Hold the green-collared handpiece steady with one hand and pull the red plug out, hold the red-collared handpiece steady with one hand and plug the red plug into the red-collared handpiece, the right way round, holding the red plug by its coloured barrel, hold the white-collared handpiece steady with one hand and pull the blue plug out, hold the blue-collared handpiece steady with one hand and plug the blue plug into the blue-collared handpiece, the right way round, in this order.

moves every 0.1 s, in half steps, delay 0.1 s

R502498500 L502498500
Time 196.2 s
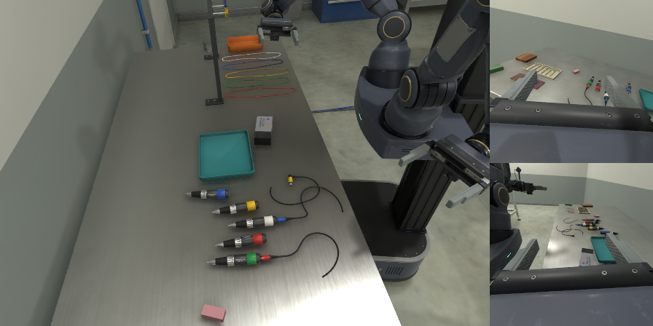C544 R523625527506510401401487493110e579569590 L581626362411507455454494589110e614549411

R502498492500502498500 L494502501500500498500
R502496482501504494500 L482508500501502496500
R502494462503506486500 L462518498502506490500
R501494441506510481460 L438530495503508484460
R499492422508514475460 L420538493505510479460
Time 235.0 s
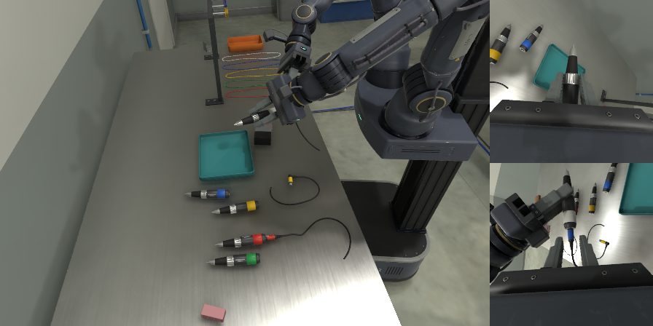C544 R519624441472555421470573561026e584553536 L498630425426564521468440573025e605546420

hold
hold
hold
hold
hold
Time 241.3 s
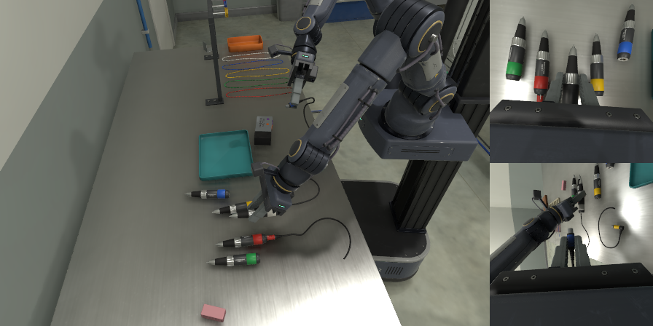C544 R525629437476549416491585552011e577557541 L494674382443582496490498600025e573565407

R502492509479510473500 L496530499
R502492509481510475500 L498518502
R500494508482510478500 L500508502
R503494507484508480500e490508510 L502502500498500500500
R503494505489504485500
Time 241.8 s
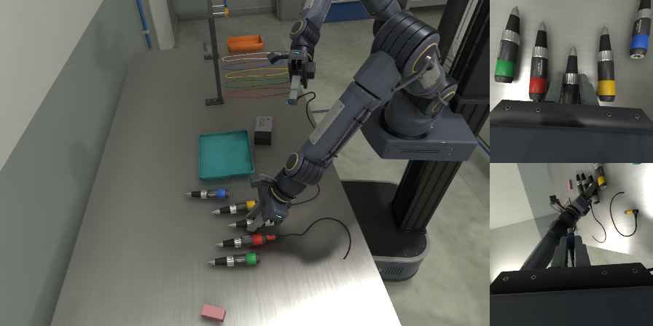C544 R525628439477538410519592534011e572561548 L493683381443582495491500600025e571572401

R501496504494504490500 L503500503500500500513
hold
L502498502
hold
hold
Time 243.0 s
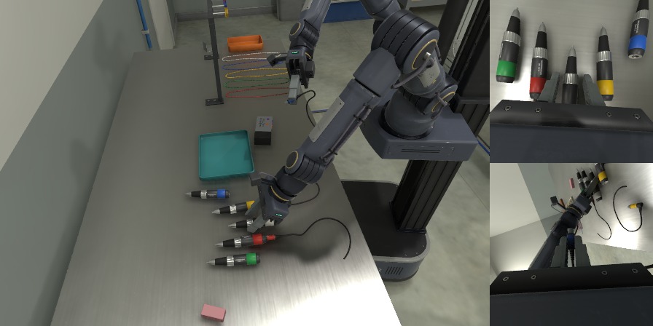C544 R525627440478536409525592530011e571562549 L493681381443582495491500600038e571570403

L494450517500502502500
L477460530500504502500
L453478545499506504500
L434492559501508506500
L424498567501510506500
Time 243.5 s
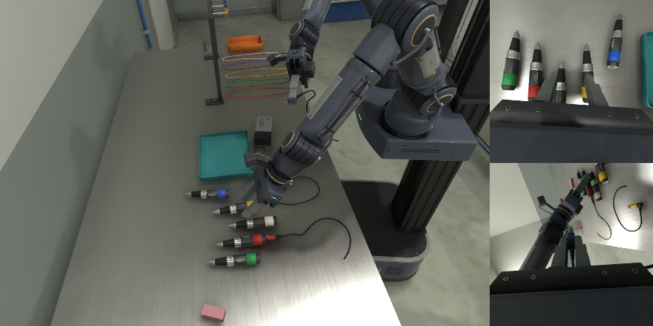C544 R525627440478536409525592530011e571562549 L488670387441581496494500600044e571565411

L421500569501510506500
L427502564499508506500
L434502557499508506500
L452500543501506504500
L469498528501504504500
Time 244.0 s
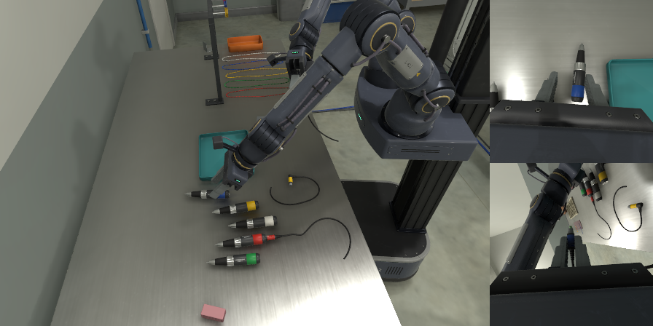C544 R525627440478536409525592530011e571562549 L469671403437578501502500600044e558571420

L487496513
hold
hold
hold
L502510500
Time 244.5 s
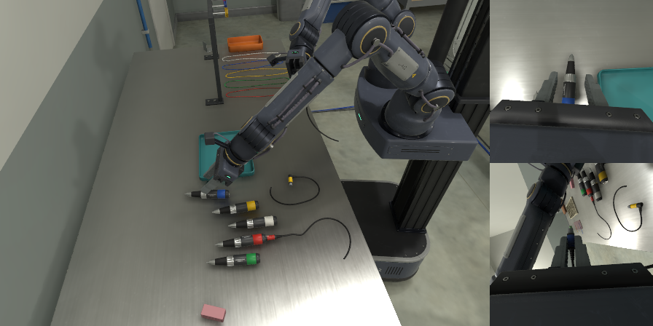C544 R525627440478536409525592530011e571562549 L463671408436576503504500600044e556573422

L498522500498500500500
L496534501
L493540503
L494536501
L496524501
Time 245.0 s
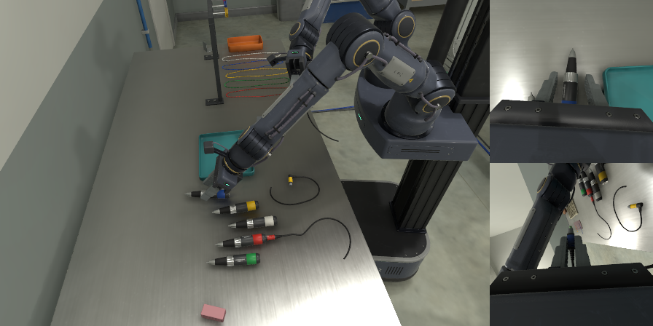C544 R525627440478536409525592530011e571562549 L461680408436577502504500600044e553578419

L500512502
L502504502
L502500502
hold
L502498500500500500460
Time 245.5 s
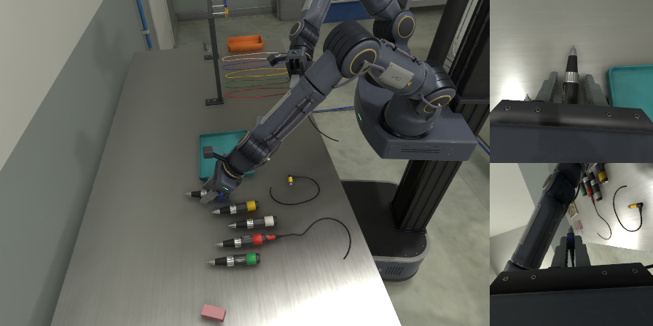C544 R525627440478536409525592530011e571562549 L460683408436577502504500600044e552581417

L502498500500500500460
L502498502500500500460
hold
L502496502500500500460
hold
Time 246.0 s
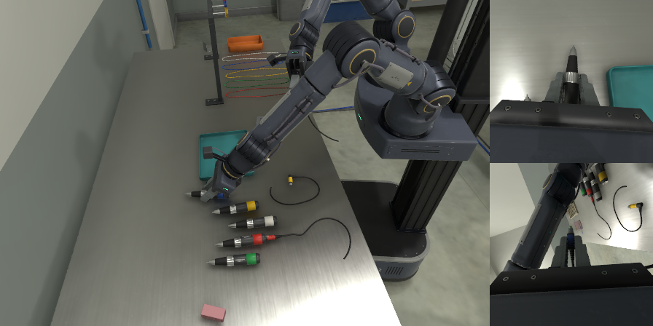C544 R525627440478536409525592530011e571562549 L460683408436577503504500600025e551581418

hold
L506488501
L508478502
L512464503
L516452503502500500500
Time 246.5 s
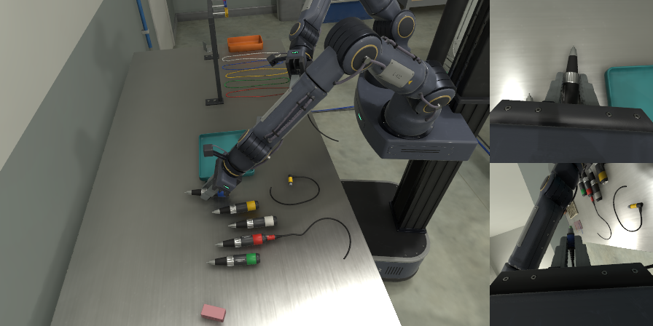C544 R525627440478536409525592530011e571562549 L461680408436577503504500600025e552579418

L519448506510496500500
L524450511517494498500
L527456518523492497500e527472498
L528462522529488498500e529476488
L528464521533488499500
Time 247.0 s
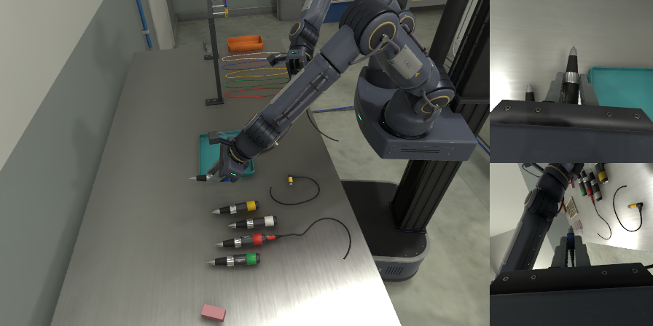C544 R525627440478536409525592530011e571562549 L467668411437577511498485599025e559570420

L530464523533488497500
L530464523533488497500
R503498503 L529464525533488497500
L530466523533488497500
L528466522533488497500
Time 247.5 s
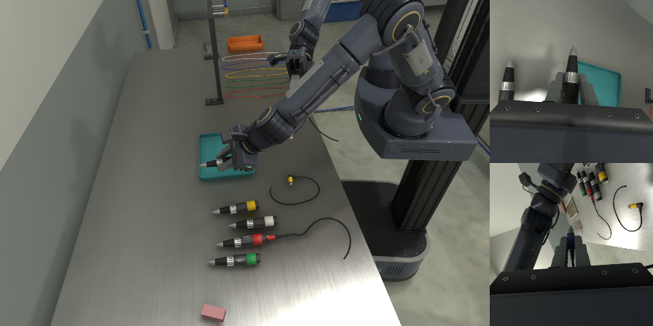C544 R525627440478536409525592530011e571562549 L474658417436572527486455588025e568564417

L528468522533488497500
L530468523533488497500
L530470523531488499500
L528474522533488499500
L528474522533490497500
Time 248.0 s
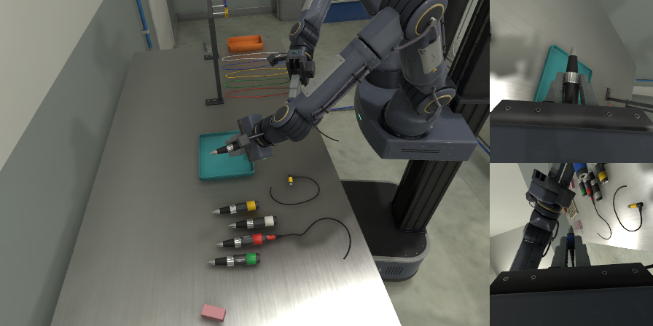C544 R525627440478536409525592530011e571562549 L482650423433563540475430567025e575560414

L528474521533490497500
L528472521533488497500
L528472521533488497500
L528472522531488499500
L528474521531488499500
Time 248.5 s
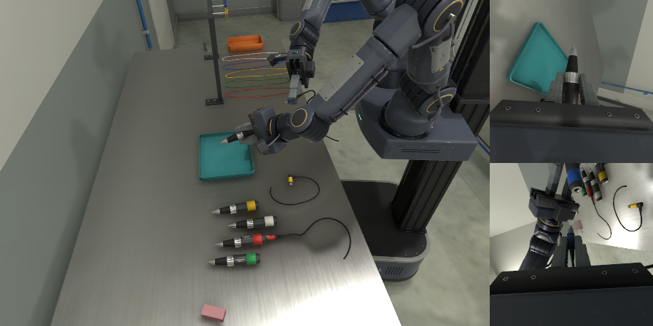C544 R525627440478536409525592530011e571562549 L489644428430550551467414539025e582557412

L530474521531490497500
L530474521531490497500
L531476519523492499500
L533480517515494499500
L528486512508498500500
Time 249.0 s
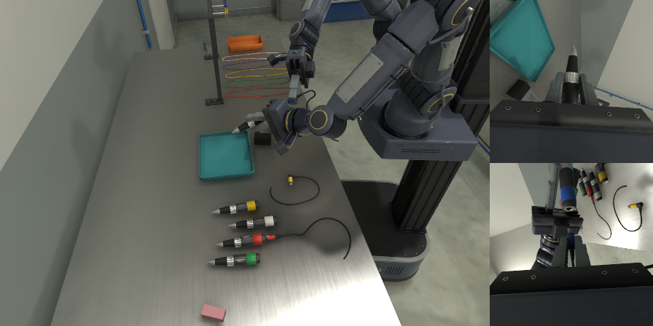C544 R525627440478536409525592530011e571562549 L497637433425537555463408512025e588555412

L521490509
hold
hold
hold
hold
R498500500 L504496501
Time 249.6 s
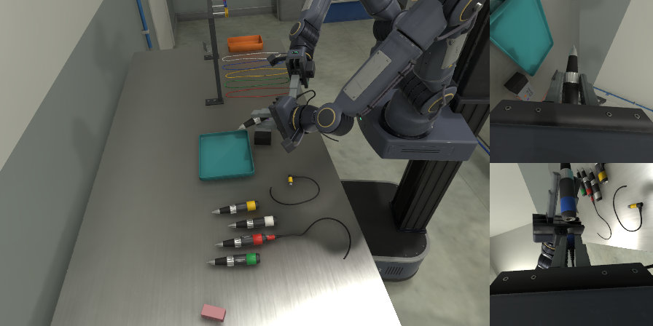C544 R525627440478536409525592530011e571562549 L500636434425536556463408510025e591553412

R493502496
R489504494498502500500
R489504495
R490504498
R494500501
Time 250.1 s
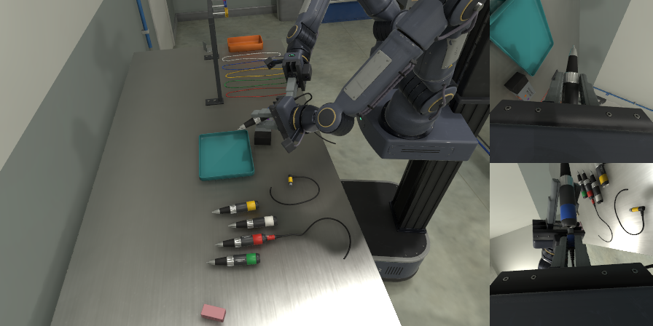C544 R522628438477536409526592530011e569563548 L500636434425536556463408510025e591553412

R496500499
R496502499
hold
R498500502
hold
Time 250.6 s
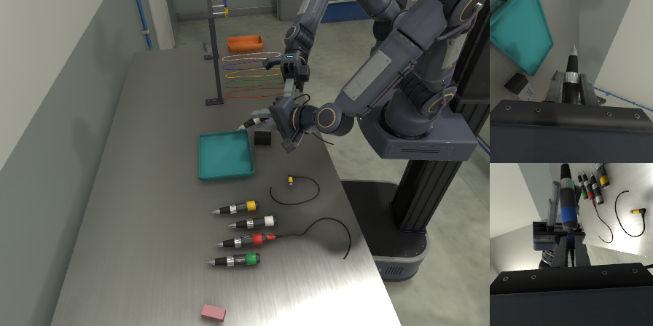C544 R521629438477535409525592529011e569564547 L499636434425536555463408510025e591553412

R500500502
hold
hold
R496502501500500502500
R492504500
R486504499
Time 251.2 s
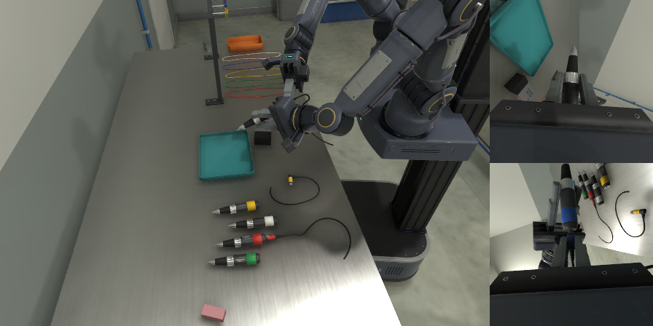C544 R521629438478535409525592529011e568564547 L499636434425536555463408510025e591553412

R484506497
R482506498
R482506500
hold
R489504502502504502500
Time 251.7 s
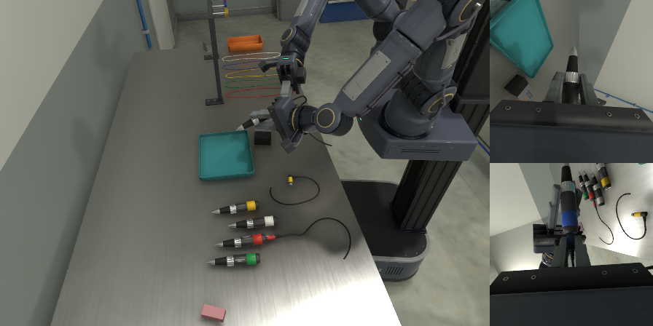C544 R519629437479535409525592529011e567566546 L499636433424536554463408510025e591553412

R495502503
R501500506
R507496506
R509496506500502498500
R509496504
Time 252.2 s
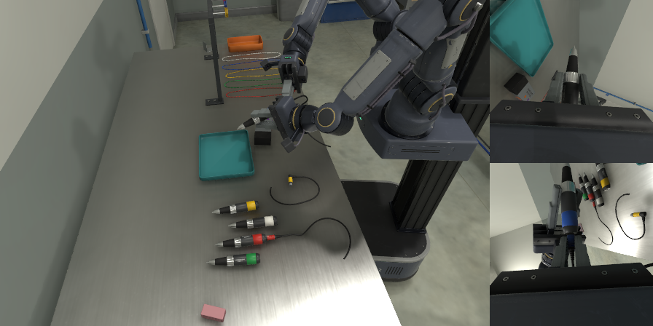C544 R520629438477535409524592529011e568565546 L500636434425536556463408510025e591553412

hold
hold
hold
hold
hold
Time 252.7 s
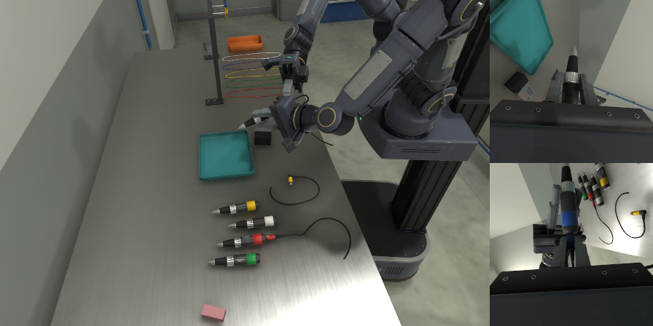C544 R520629438477535409525592529011e568565547 L500636434425536556463408510025e592553412

R503498503500500500515
hold
hold
hold
R503498503
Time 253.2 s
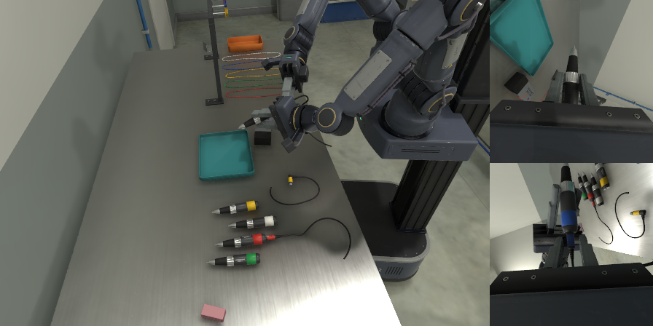C544 R520629438477535409525592529026e568565547 L500636434425536556463408510025e592553412

hold
R503498505
R504496509
R504492519
R503488531
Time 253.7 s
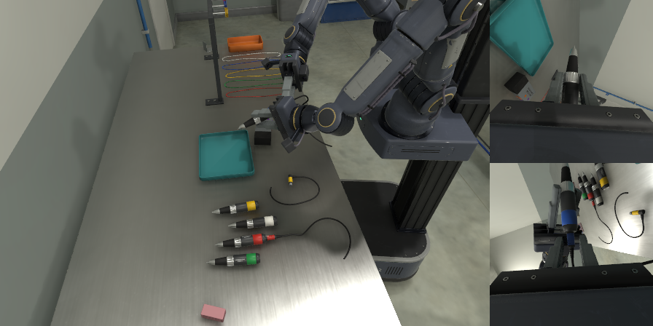C544 R520628439477535409525592529026e568564547 L500636434425536556463408510025e591553412

R503486542 L500498500498500500500
R504484546 L497500497494502501500
R505486542 L492502490487504501500
R503488533 L484504480477508501500
R504492521 L477508473471510502500
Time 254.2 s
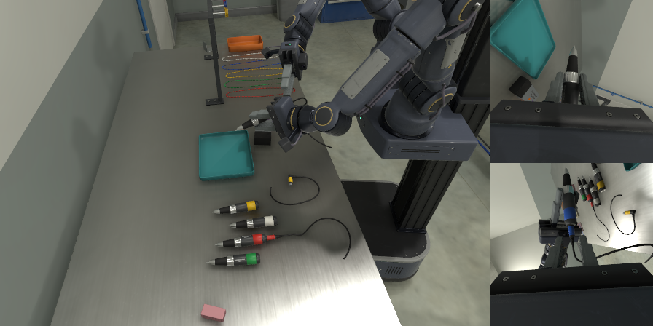C544 R521625450477535409525592529026e573560554 L498637432426540555463409518025e591553412

R502496509 L476510470469512503500
L476508470467512503500
L476506470465512502500
L476508470467512503500
L474508470467512503500
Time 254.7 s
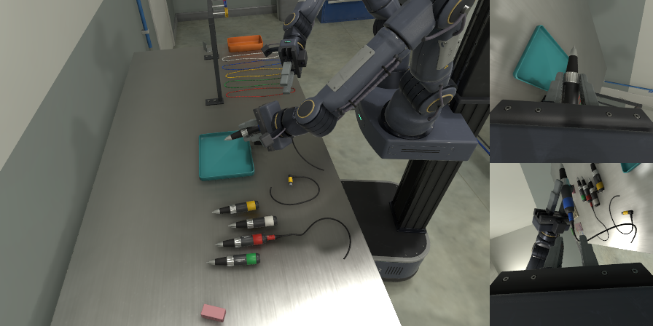C544 R521624451477535409525592529026e574559556 L491640424432555548469419549025e587554413

L474508468466512505500
L474508468466512505500
L476510470467512503500
L475518476467512503500
L472526479467512503500
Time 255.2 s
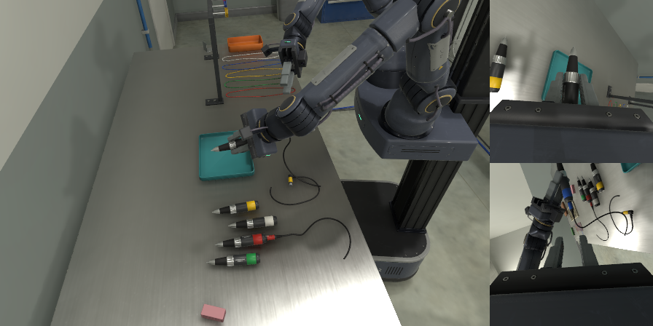C544 R521624451477535409525592529026e574559555 L483643415435566537480438576025e581557414

L469538485465512502500
L467546491465512502500
L469550493467512503500
L467550493466512505500
L467552493466512505500
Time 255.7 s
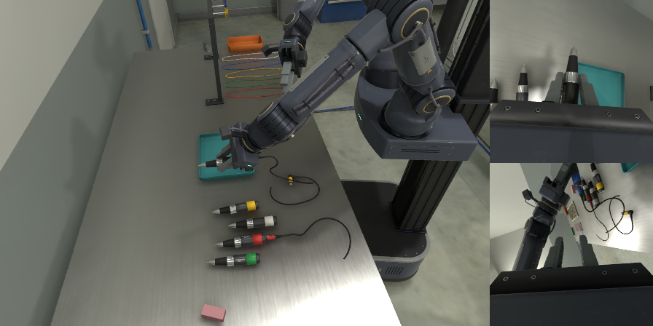C544 R521624451477535409525592529026e574559556 L473656411437575521491466594025e570562416

L467550491467512503500
L469550493467512503500
L471550494469510503500
L474552496477508503500
L480550498485504501500
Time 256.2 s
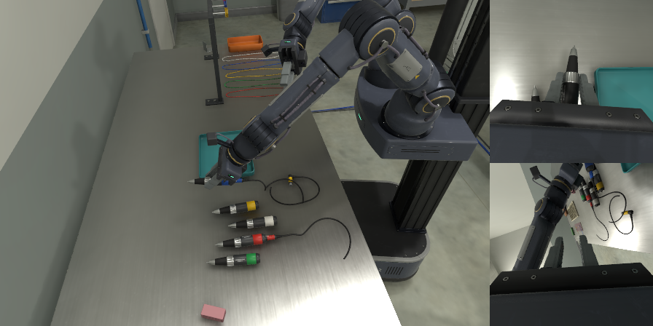C544 R521624451477535409525592529026e575559556 L464671408436577505503496600025e559571418

L488546497
L494536501
L496522501
L500512502
L502506502
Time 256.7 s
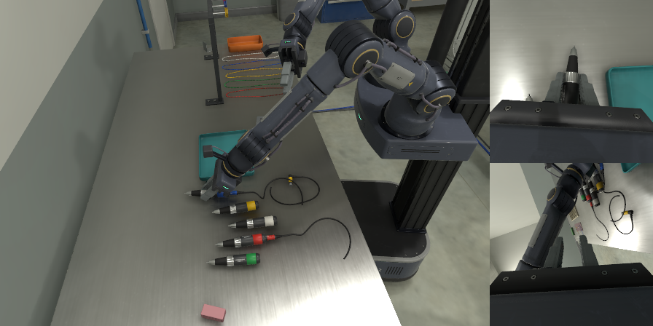C544 R521624451477535409525592529026e575559556 L460682408436577502504500600025e552580416

L502502502500502502519
hold
L502498500500500500500
hold
L503498503
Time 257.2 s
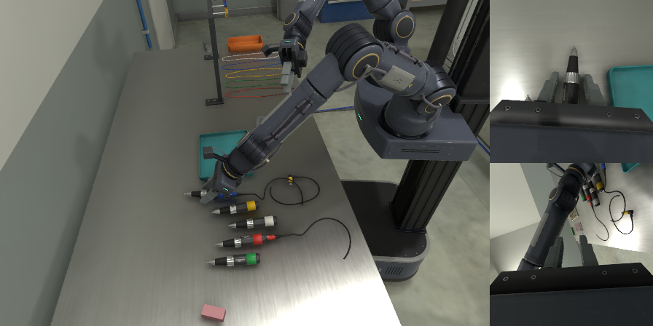C544 R521624451477535409525592529026e575559556 L460683408436576503504500600044e552581415

hold
hold
hold
L504488501
R503498503500500500540 L508476502
R503498503500500500540 L514458503
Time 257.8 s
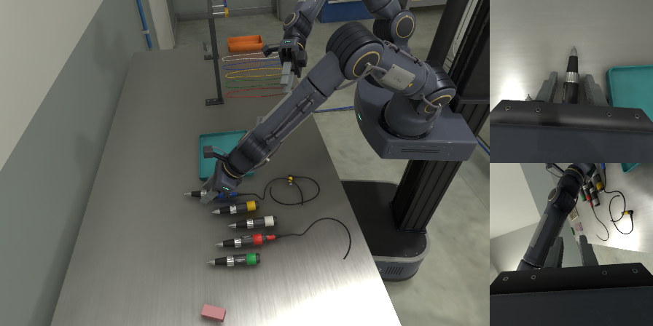C544 R521625451477535409525592529026e574559555 L461681408436577503504500600044e553581415

R503498503500500502540 L520442502
R502498502500500502540 L534430505
R502498502500500500540 L547422508500500500540
R504498501500500500540 L557426510500500500540
R504498501500500500536 L559432511498500500540
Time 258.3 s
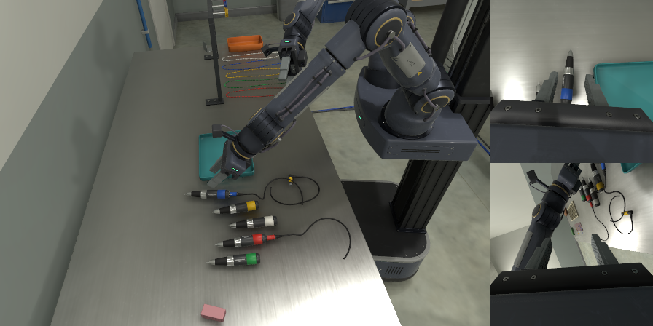C544 R521624451477535409525592530066e575559556 L469664409435576503504500600044e562568420

L547450510498500498540
L529470508500500498538
L514486503
hold
hold
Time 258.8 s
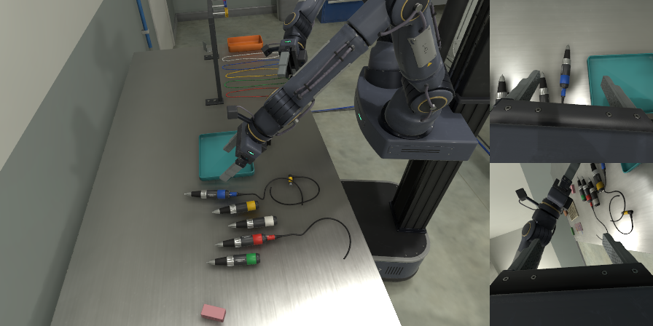C544 R521624451477535409525592530100e575559555 L478655410436577502504500600101e572558424

hold
L503498503
hold
hold
hold
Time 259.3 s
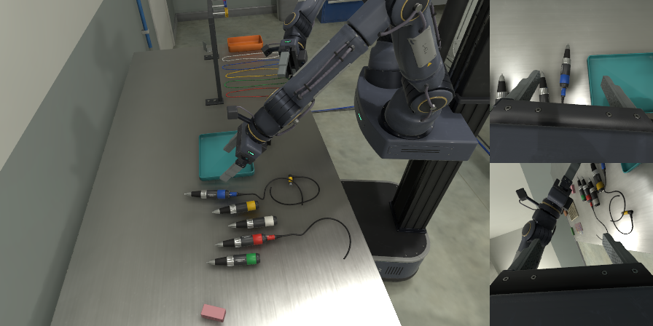C544 R521624451477535409525592530100e575559555 L478655411436577502504500600101e572558424

hold
hold
hold
hold
hold
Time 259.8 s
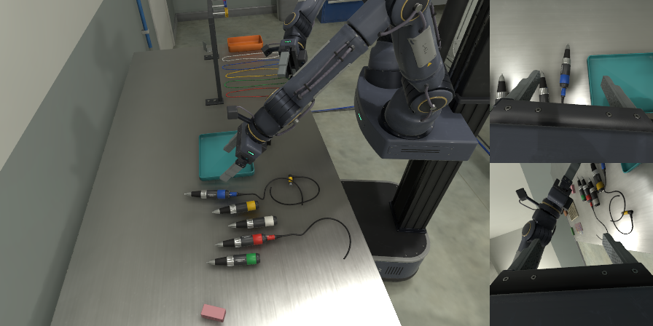C544 R521624451477535409525592530100e575559556 L478655411436577502504500600101e572558424

done
